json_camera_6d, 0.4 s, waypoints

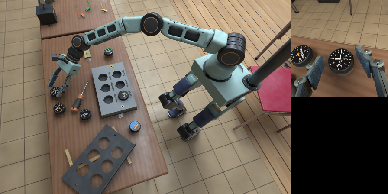R -471 -45 915, -58 77 27, -71 -64 28, 70. Base. Camera 874, 6 -46 -89
{"arm": {"position": [-0.471, -0.045, 0.915], "rotation": [-0.389, 0.031, -0.921, -0.713, -0.643, 0.280], "gripper": 0.070}, "base": [0.000, 0.000, 0.000]}

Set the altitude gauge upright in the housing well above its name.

{"arm": {"position": [-0.472, -0.044, 0.915], "rotation": [-0.390, 0.031, -0.920, -0.713, -0.643, 0.280], "gripper": 0.029}, "base": [0.001, -0.001, 0.000]}
